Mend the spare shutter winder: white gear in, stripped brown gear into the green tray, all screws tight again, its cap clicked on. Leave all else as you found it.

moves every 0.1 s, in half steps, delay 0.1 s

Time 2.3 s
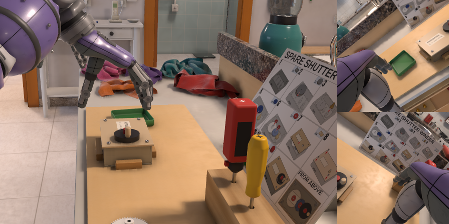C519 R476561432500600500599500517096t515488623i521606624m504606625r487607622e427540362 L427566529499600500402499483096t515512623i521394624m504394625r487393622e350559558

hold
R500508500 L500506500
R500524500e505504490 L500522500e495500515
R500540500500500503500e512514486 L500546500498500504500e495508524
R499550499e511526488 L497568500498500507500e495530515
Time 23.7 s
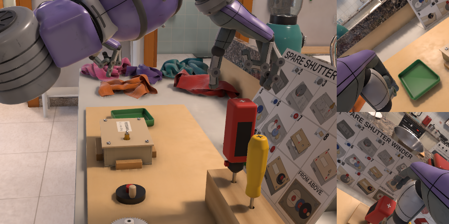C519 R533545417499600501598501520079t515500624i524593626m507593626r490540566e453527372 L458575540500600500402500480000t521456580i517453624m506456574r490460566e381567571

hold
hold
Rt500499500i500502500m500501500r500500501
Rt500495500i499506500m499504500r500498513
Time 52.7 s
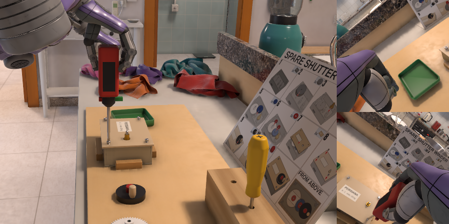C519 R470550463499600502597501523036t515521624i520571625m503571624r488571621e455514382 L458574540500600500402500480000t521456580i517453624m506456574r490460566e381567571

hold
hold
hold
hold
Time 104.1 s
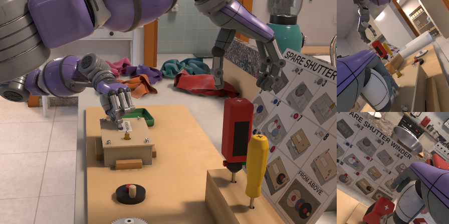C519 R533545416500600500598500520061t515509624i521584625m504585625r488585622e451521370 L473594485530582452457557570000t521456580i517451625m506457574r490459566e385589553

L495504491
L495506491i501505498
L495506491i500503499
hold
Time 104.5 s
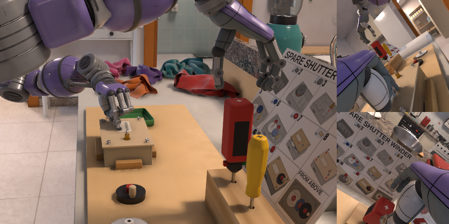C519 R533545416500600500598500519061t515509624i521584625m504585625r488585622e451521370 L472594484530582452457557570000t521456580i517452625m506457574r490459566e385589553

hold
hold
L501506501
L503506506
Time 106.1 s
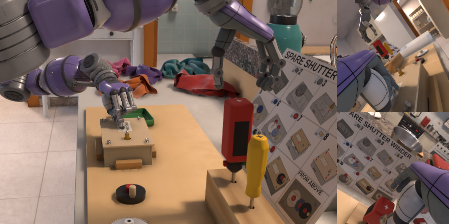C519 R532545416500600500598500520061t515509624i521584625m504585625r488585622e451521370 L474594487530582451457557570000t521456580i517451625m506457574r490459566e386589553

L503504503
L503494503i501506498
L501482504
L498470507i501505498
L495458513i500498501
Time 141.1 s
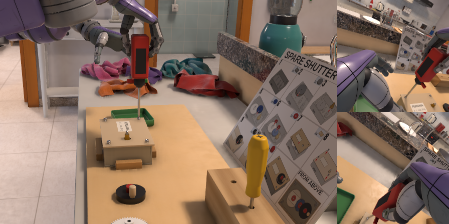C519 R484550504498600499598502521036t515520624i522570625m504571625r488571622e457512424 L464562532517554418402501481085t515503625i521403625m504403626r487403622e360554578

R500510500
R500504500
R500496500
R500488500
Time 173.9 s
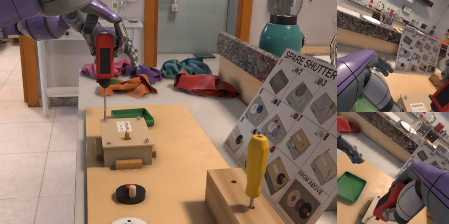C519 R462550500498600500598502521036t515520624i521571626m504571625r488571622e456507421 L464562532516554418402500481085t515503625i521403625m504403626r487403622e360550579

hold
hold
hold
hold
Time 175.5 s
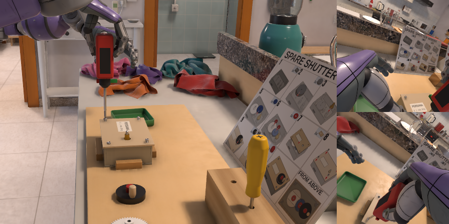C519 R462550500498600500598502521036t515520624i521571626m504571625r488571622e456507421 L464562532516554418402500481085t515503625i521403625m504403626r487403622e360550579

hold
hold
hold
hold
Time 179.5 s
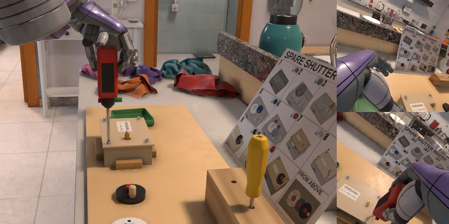C519 R469551463499600500598501521036t515521624i521571626m504571625r488571622e455512383 L464562532516554418402500481085t515503625i521403625m504403626r487403622e360550579

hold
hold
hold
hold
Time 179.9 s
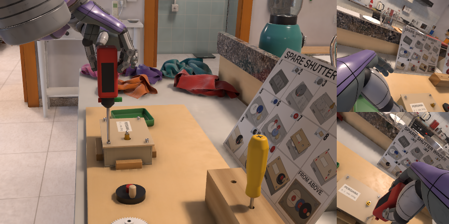C519 R469551463499600500598501521036t515521624i521571626m504571625r488571622e455512383 L464562532516554418402500481085t515503625i521403625m504403626r487403622e360550579

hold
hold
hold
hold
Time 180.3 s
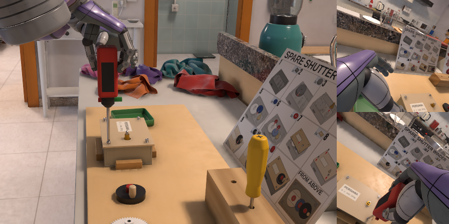C519 R469550463499600500598501521036t515521624i521571626m504571625r488571622e455511383 L464562532516554418402500481085t515503625i521403625m504403626r487403622e360550579

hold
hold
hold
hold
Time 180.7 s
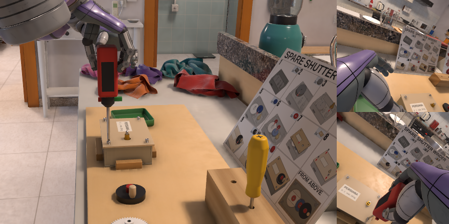C519 R469550463499600500598501521036t515521624i521571626m504571625r488571622e455511383 L464562532516554418402500481085t515503625i521403625m504403626r487403622e360550579

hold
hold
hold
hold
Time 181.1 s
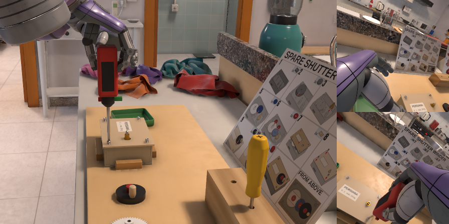C519 R469550463499600500598501521036t516521624i521571626m504571625r488571622e455511383 L464562532516554418402500481085t515503625i521403625m504403626r487403622e360550579

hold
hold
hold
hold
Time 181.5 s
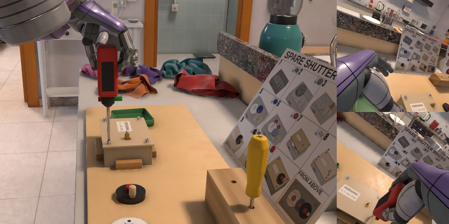C519 R469550463499600500598501521036t516521624i521571626m504571625r488571622e455511383 L464562532516554418402500481085t515503625i521403625m504403626r487403622e360550579

R501514499
R501512499
hold
R499512499
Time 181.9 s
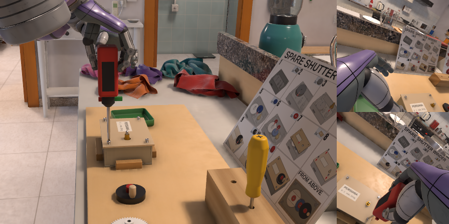C519 R469550463499600500598501521036t516521624i521571626m504571625r488571622e455511383 L464562532516554418402500481085t515503625i521403625m504403626r487403622e360550579

hold
hold
hold
hold
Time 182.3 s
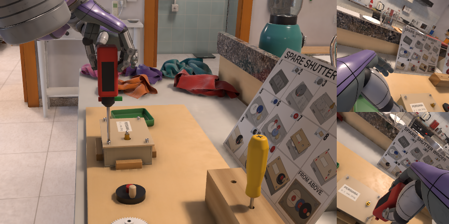C519 R469550463499600500598501521036t516521624i521571626m504571625r488571622e455511383 L464562532516554418402500481085t515503625i521403625m504403626r487403622e360550579

hold
hold
hold
hold
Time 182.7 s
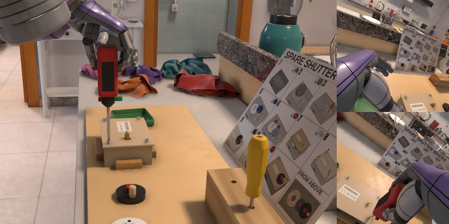C519 R469550463499600500598501521036t516521624i521571626m504571625r488571622e455511383 L464562532516554418402500481085t515503625i521403625m504403626r487403622e360550579

hold
hold
R499498499t502543482
R503482497
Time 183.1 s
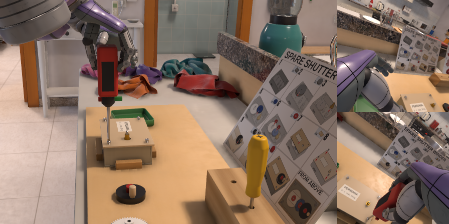C519 R469550463499600500598501521036t515521624i521571626m504571625r488571622e455511383 L464562532516554418402500481085t515503625i521403625m504403626r487403622e360550579

R520468487
R541462471
R562472455
R579484444
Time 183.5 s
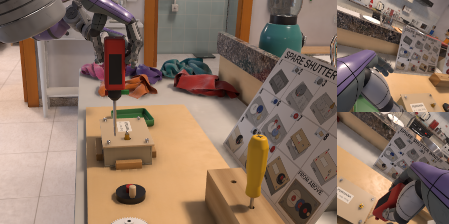C519 R475544459498600500598502521036t515521624i521571626m504571625r488571622e453510380 L465562532516554418402500481085t515503625i521403625m504403626r487403622e360550579

R586492441
R585492439
R584492440
R584492440
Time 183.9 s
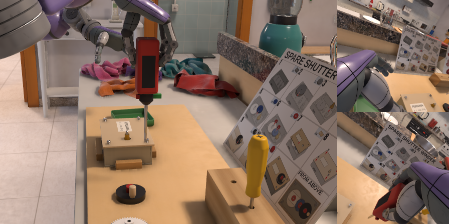C519 R493543447498600500598502521036t515521624i521571626m504571625r488571622e451514372 L465562532516554418402500481085t515503625i521403625m504403626r487403622e360550579

R585492439500502500500
R584492440e496502493
R584492443e499500499
R585490442e503498506
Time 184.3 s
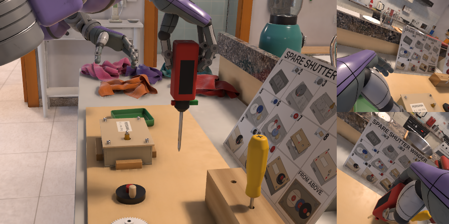C519 R511541434497600500598503520036t515521624i521571626m504571625r488571622e449516369 L465562532516554418402500481085t515503625i521403625m504403626r487403622e360550579

R576494444
R566496445
R555500450
R546504456
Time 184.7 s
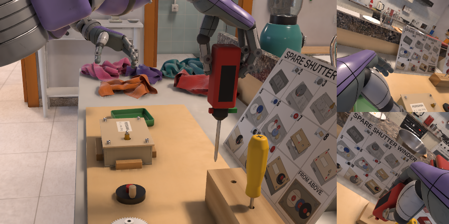C519 R527541422497600500598503520036t515521624i521571626m504571625r488571622e450516370 L465562532516554418402500481085t515503625i521403625m504403626r487403622e360550579

R528514472
R513524485
R505518493
hold
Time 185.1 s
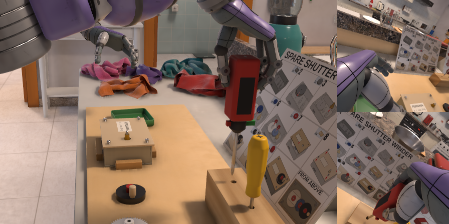C519 R533545416497600500598503520036t515521624i521571626m504571625r488572622e451518371 L465562532516554418402500481085t515503625i521403625m504403626r487403622e360550579

hold
hold
hold
R503506503
R506514503
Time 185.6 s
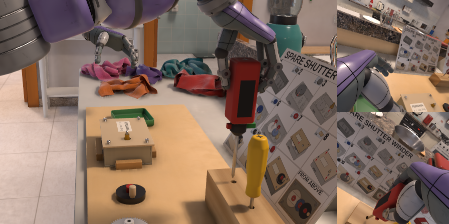C519 R533545416498600500598502520036t515521624i521571626m504571625r488571622e451519371 L465562532516554418402500481085t515503625i521403625m504403626r487403622e360550579

R503520503
R500518500
R500518500
R500516500
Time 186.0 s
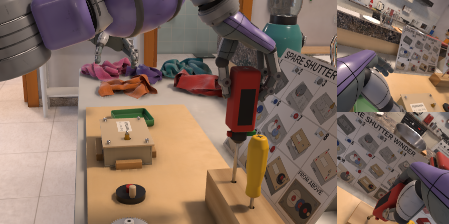C519 R533549417498600500598502520036t515521624i521571626m504571625r488572622e451521370 L465562532516554418402500481085t515503625i521403625m504403626r487403622e360550579

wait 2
R500498500
hold
R500502500
R497520500
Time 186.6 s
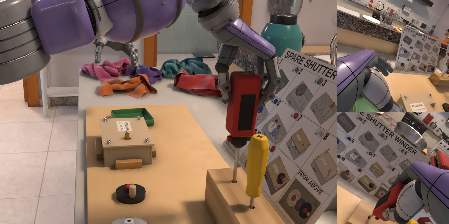C519 R533551417498600500598502520036t515521624i521571626m504571625r488572622e451522370 L465562532516554418402500481085t515503625i521403625m504403626r487403622e360550579

R497538500499500499500
R497544500
R497540500t504543482r500494499
R500530500
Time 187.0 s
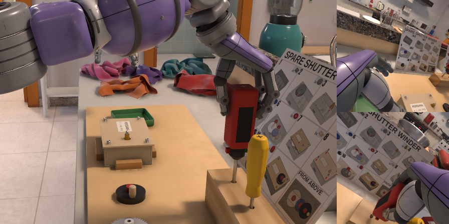C519 R533558417498600499598502520036t515521624i521571626m504571625r488572622e451525368 L465562532516554418402500481085t515503625i521403625m504403626r487403622e360550579

R500520500
R500508500
hold
hold
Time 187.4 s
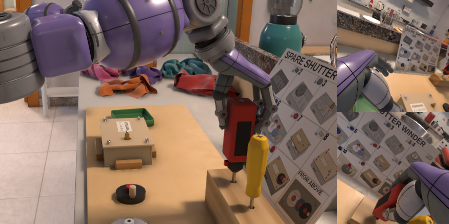C519 R533563417498600499598502520036t515521624i521571626m504571625r488572622e450527368 L465562532516554418402500481085t515503625i521403625m504403626r487403622e360550579

R500500500t502533489i500480494m500490496r500495499
Rt501512498i500493499m500496499r500498500
Rt500499500i500501500m500501500r500501500
Rt500499500i499502500r500502500
Rt500499500i500502500m500502500r500503500
Rt500499500i500502500m500502500r500503500
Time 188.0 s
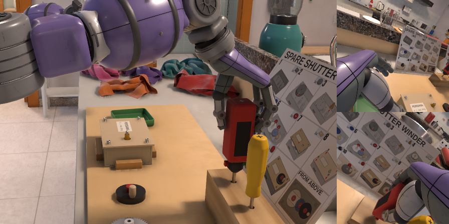C519 R533563417498600499598502520041t515518624i521573626m504573625r488573622e450527368 L465562532516554418402500481085t515503625i521403625m504403626r487403622e360550579

Rt500495500i500505500m500506500r500505500
Rt500491500i500509500m500511500r500509499
Ri500510500m500510500r500510499
Rt500495500m500505500
Rr500503500
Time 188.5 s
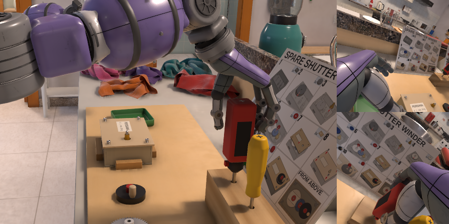C519 R533563417498600499598502520057t515510624i521581626m504583625r488582622e450527368 L465562532516554418402500481085t515503625i521403625m504403626r487403622e360550579

hold
hold
Rt500501500
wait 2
R500474500 L506508471515498502500t500507499i500494500m500494500r500494500
R500446500 L511516441531498504500t500512497i500489498m500488499r500489499
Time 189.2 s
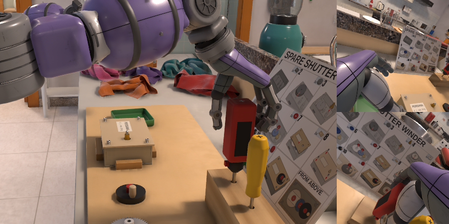C519 R533563417498600499598502520060t515509624i521585626m504584625r487585622e450527368 L465563532516555418402500480085t515503625i521403625m504403626r487403622e360550579

R497420500 L516516429538498503500t500516494i500485494m500484495r500483495
R493412504 L516518426538498503500t500516492i500484491m500482491r500482491
R464436519501500499500 L516516429537498502500t502515491i500484491m500487492r500488493
R432470535 L516516431537498502500t499510494i500488492m500491494r500491494
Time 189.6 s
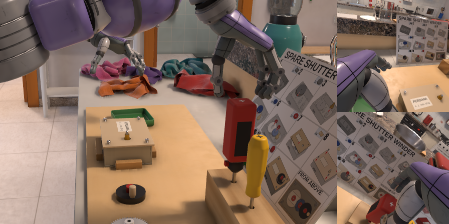C519 R532546417499600500598501520060t515509624i521585626m504584625r487585622e451521370 L468567517515575436402502480096t516521618i521388621m504384619r487383616e371554578

R413494541 L516518429538498503500i501491493
R409506542500500500500e477492469 L518518427538498503500i501493494
R409524539500494500500e477500469 L518518427538498503500t500501499
R412542531500486500500 L515520427540498502500i500500498
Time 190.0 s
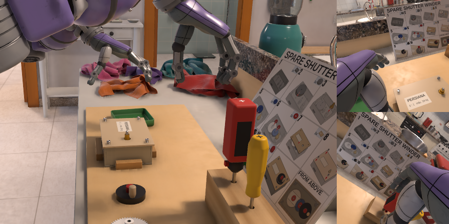C519 R514545426500600500598500521060t515509624i521585626m504584625r487585622e447519364 L472572503514590459402505479096t515528614i521377614m504378615r487377611e392562570

R421562520500480500500 L515520427538498503500i500502500
R430572512501474501500 L516520426538498503500
R433580509500472503500 L516524426538498503500
R436574510500474503500 L515526430535498503500
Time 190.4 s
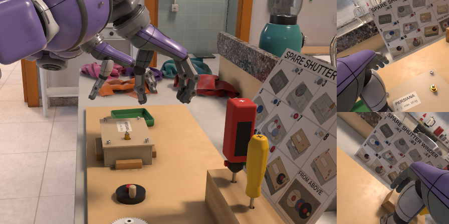C519 R497558430501600500593499536060t515509624i521585626m504584625r487585622e441524356 L475577489512598486402509480096t515529613i521378614m504378615r487377611e414564555

R457548506501484501500 L510540451527500503500e543498440
R484518503501494501500 L504552475514500501500e510508472
L502538493506500500500
hold
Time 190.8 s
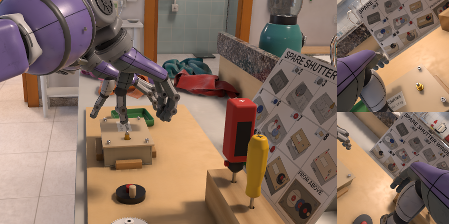C519 R490566431500600500590500545060t515509624i521585626m504584625r487585622e437528351 L477585480510599502403510480096t515529613i521378614m504378615r487377611e424564542

hold
hold
L501520499
L501540499497500500500
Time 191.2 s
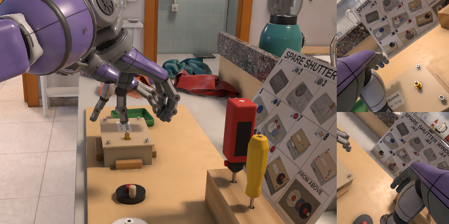C519 R490566431500600500590500544060t515509624i521585626m504584625r487585622e438528351 L477586480510599503402510481096t515529613i521378614m504378615r487377611e424565542

L501548499
L501542501
L501536501
L500528500
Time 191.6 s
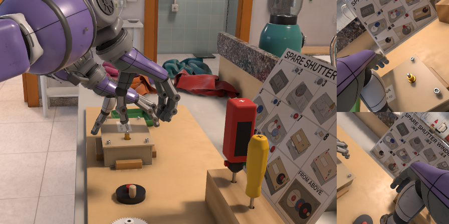C519 R490566431500600500590500544060t515509624i521585626m504584625r487585622e438528351 L477595480510599502402510480096t515529613i521378614m504378615r487377611e421569542

hold
L500504500
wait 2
Lt500495503i500503503m500505504r500505504
hold
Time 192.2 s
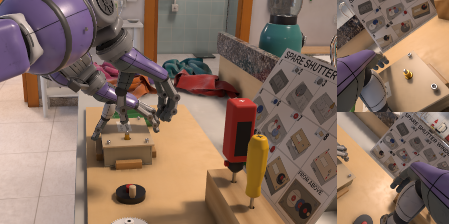C519 R490566431500600500590500544060t515509624i521585626m504584625r487585622e438528351 L477598480510599502402510480096t515529613i521378614m504378615r487377611e420571543

Li500504503m500505504r500506504
Lt500501499i500506504m500505503r500505503
Lt500501499i500502501m500501500r500506503
Lt500497501i500503501m500501499
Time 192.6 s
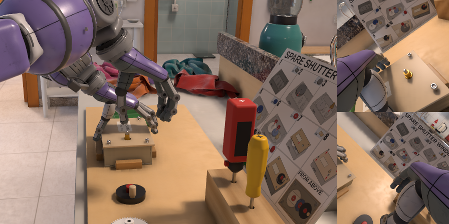C519 R490566431500600500590500544060t515509624i521585626m504584625r487585622e438528351 L477598480510599502402510480096t515525616i521383617m504384620r487383616e420571543

Lt500493503i500504501m500502500r500501500
Lt500492504i500504502m500503501r500499500
Lt500500501i500501502m500501502
Lt500499501i500497499m500498500r500501501
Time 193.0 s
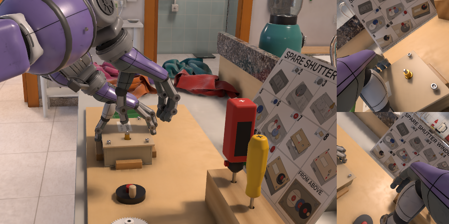C519 R490566431500600500590500544060t515509624i521585626m504584625r487585622e438528351 L477598480510599502402510480096t515520617i521387619m504386620r487387617e420571543

Lt500493503i500501500m500500499
Lt500485505i500508502m500505501r500499500
Lt500484505r500504502
hold
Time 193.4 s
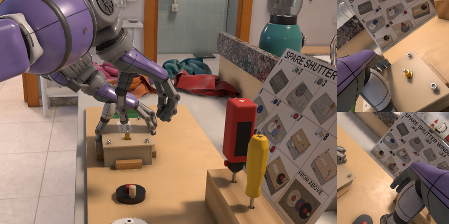C519 R490566431500600500590500544060t515509624i521585626m504584625r487585622e438528351 L477598480510599502402510480096t515518619i521387619m504387620r488387618e420571543

Lr500504502
Lt500488503
Lt500489503i499506502
Lt500491502i499505502m500502501
Lt500494502i500504502
Lt500495502
Lt500496501
Lm500502500
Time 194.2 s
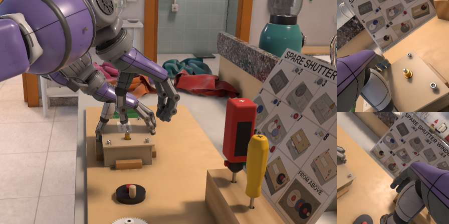C519 R490566431500600500590500544060t515509624i521585626m504584625r487585622e438528351 L477598480510599502402510481096t515517620i521387620m504388621r487388619e420571543

Li500504501m500501500
hold
hold
Lt499491503i500506503m500503501r500504501
Lt499488503i500508503m500504501
hold
Lt500487503r500503501
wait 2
L500502500t499488503i499508503
